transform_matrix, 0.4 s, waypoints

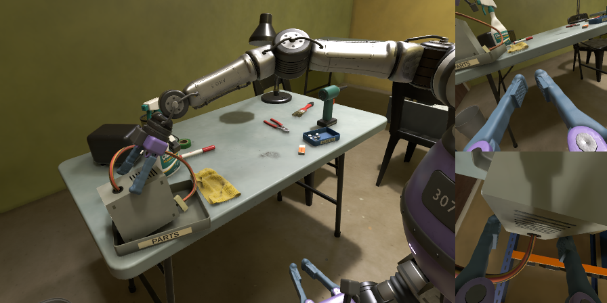R 791 -223 166, 59 32 -74, -48 88 0, 85. L 421 -34 4, 26 -96 3, -96 -26 0, 14. Camera 582 389 548, -5 -88 -48, -99 9 -7
right matrix: -0.644 -0.483 0.593 0.791 -0.358 0.876 0.324 -0.223 -0.676 -0.003 -0.737 0.166; gripper: 0.085
left matrix: -0.005 -0.965 0.264 0.421 0.033 -0.264 -0.964 -0.034 0.999 0.004 0.033 0.004; gripper: 0.014

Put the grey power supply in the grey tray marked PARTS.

right matrix: -0.637 -0.483 0.600 0.799 -0.353 0.876 0.329 -0.212 -0.685 -0.002 -0.729 0.169; gripper: 0.076
left matrix: -0.006 -0.965 0.264 0.421 0.033 -0.264 -0.964 -0.034 0.999 0.003 0.034 0.004
